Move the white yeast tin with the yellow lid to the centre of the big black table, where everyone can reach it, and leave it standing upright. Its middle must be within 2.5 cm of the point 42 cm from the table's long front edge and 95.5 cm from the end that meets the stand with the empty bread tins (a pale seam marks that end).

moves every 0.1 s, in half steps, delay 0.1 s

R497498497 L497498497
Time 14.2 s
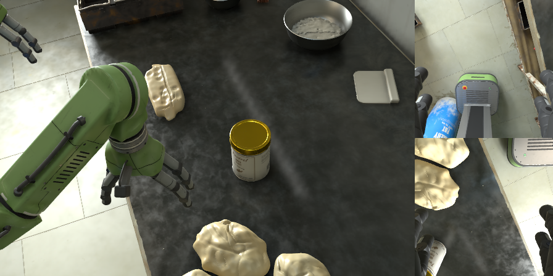C550 R462673360500600500400500509126t518426647i518574647m482574647r482426647e403638318 L372663454500600500600500492126t518574647i518426647m482426647r482574647e334613387

R500498500t500505500i500495500m500495500r500505500
R504498507
R510500512t500504500i500496500m500496500r500504500
R515500519501502499500t500503500i500497500m500497500r500503500
R518498522504508493500t500506502i500489503m500489503r500511503
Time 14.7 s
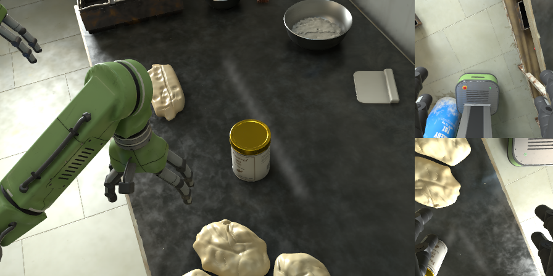C550 R464673362500600500400500509120t518432647i518568647m482568647r482432647e405638319 L372663453500600500600500491126t518574647i518426647m482426647r482574647e334613387

R519498526508518486500t500501500i500499500m500499500r500501500
R519498526512526481500t500504501i500492501m500492501r500508501e506540508 Le501496501
R519498526513528480500t500513502i500480502m500480502r500520502
R521498528513528480500t500502500i500498500m500498500r500502500
R522496529515528481500t500494498i500510498m500510498r500490498
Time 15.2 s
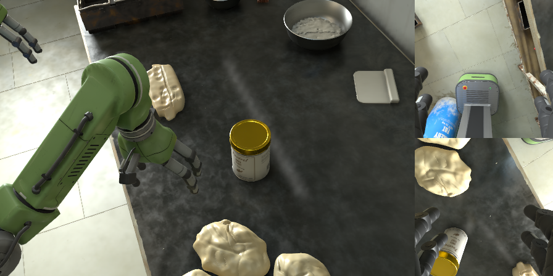C550 R470673370514599507405512528093t518443649i518552650m482552650r482448650e408645322 L372663454500600500600500491126t518574647i518426647m482426647r482574647e334613387

R521498528515528481500i500515497m500515497r500485497e497524503
R521498528518528481500
R521500528519528482500
R522500526519528482500
R522498526519526482500
